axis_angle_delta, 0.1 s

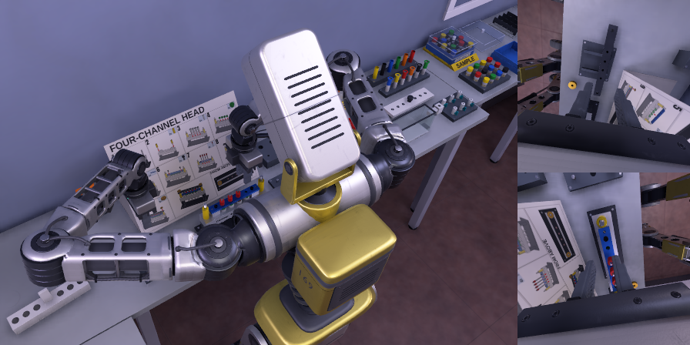R 359 -29 183, 0 0 -100, -100 -3 0, 27. L 364 272 187, 0 0 -100, 100 3 0, 36. Base. Camera -383 428 1216, 54 -37 -76, -53 -84 3

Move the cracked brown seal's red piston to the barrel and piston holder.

right position: -0.9 2.2 -1.6; rotation: 0.93 0.37 -0.08 0.3
left position: 0.0 0.0 0.0; rotation: -0.47 0.30 0.83 0.1
base: 0.0 0.0 0.0
